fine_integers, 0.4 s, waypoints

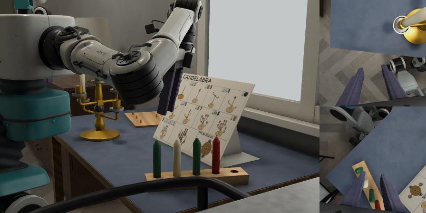R 196 -417 206, -4 22 -97, 98 21 1, 37. L 347 302 218, 0 0 -100, -15 -99 0, 44. Base. Camera -581 -980 401, 78 59 -19, 60 -80 0
19584,-41728,20585,-18572,-23086,-2173,3676,34737,30232,21818,31302,-2392,-24,4418,0,0,0

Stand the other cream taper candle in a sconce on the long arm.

18209,-45594,16678,-18383,-23514,-1857,3676,34758,30225,21771,31311,-2393,-27,4418,6,-1,4
